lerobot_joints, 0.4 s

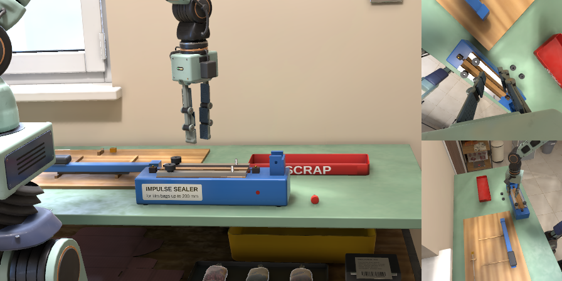R joints 39 37 2 99 -1 44 84, 434 -313 148, 1 1 -100, 85 -52 0, 36. Torso joints 418. Base. Camera -1110 -613 504, 96 17 -23, 16 -99 -5
{"j1.pos": 39.4, "j2.pos": 37.3, "j3.pos": 1.8, "j4.pos": 99.1, "j5.pos": -0.9, "j6.pos": 43.6, "j7.pos": 84.2, "grip.pos": 26, "t1.pos": 417.6, "forward.pos": 0.0, "left.pos": 0.0, "turn_left.pos": 0.0}

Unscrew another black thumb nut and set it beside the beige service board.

{"j1.pos": 30.0, "j2.pos": 35.3, "j3.pos": -5.6, "j4.pos": 108.5, "j5.pos": 6.0, "j6.pos": 36.9, "j7.pos": 116.7, "grip.pos": 26, "t1.pos": 417.9, "forward.pos": 0.0, "left.pos": -0.1, "turn_left.pos": 0.0}
